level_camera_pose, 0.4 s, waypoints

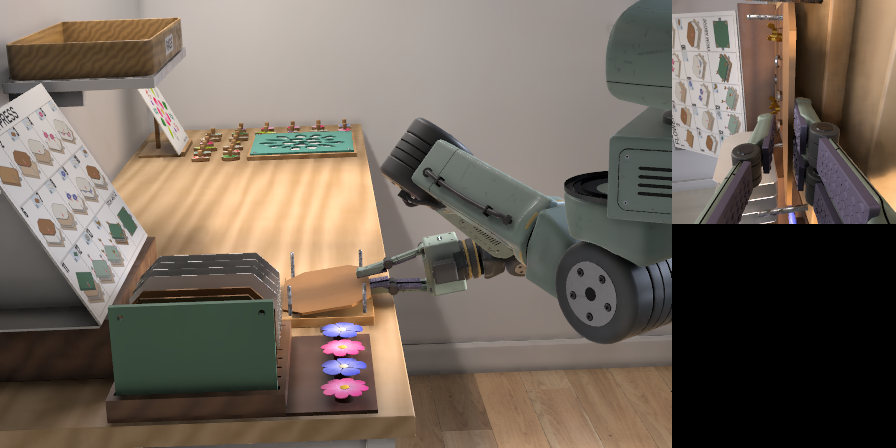R 32 551 1671, -99 17 -1, 17 99 0, 13. Base. Camera 587, -1 27 96, 100 3 0
R508638668401517499517599500013 B500500500

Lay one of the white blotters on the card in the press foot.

R516635667402519501519598498018
